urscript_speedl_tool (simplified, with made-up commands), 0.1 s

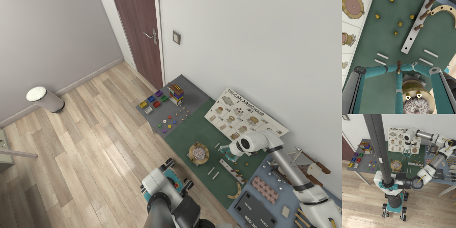R 349 824 130, 0 100 -1, -79 -1 -61, 8, tips 0 -11 199, 9 5 198, -8 5 198. Base. Camera 1771, -1 89 45, 100 1 0

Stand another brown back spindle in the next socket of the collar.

speedl(in_tool([-0.192, 0.073, -0.092, -0.01, 0.03, 0.24]), a=5)
rq_move(255)
set_thumb([0.000, 0.000, 0.000])
set_index([0.000, 0.000, 0.000])
set_middle([0.000, 0.000, 0.000])
set_base([0.000, 0.000, 0.00])
